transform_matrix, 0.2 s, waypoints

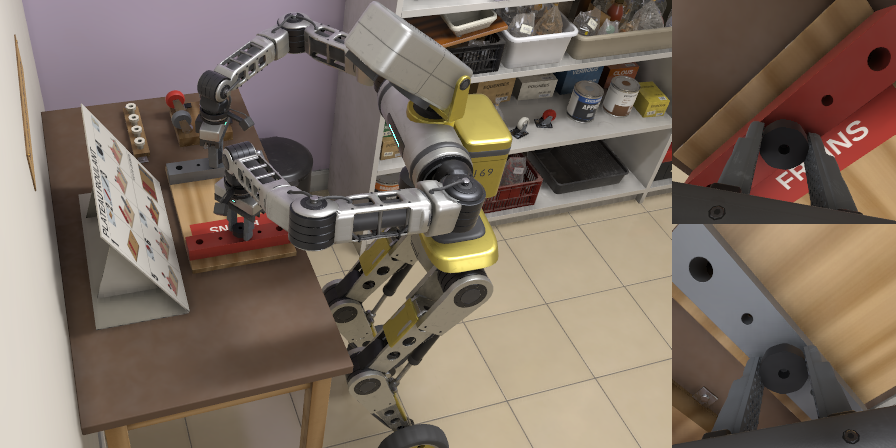R 458 -273 884, 0 0 -100, 37 93 0, 35. L 437 -14 884, 0 0 -100, 64 -77 0, 35. Base. Camera 628 1261 2169, -22 -68 -70, -97 23 8
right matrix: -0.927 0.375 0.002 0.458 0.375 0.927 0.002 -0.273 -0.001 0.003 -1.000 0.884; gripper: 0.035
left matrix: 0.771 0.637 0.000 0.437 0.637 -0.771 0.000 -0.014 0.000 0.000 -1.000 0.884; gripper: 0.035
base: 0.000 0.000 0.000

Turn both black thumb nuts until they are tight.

right matrix: -0.655 0.755 0.002 0.458 0.755 0.655 0.001 -0.273 -0.001 0.003 -1.000 0.884; gripper: 0.000
left matrix: 0.976 0.218 0.000 0.438 0.218 -0.976 0.000 -0.014 0.000 0.000 -1.000 0.884; gripper: 0.025
